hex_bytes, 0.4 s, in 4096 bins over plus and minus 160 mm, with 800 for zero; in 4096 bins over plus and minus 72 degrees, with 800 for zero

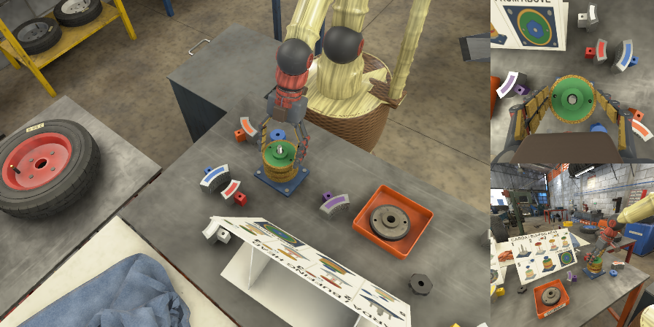R -5 825 604, -18 93 -30, -86 0 51, 99. Camera 935, -10 81 57, 99 12 0

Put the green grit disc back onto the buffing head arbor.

8037FE8058008008001A7
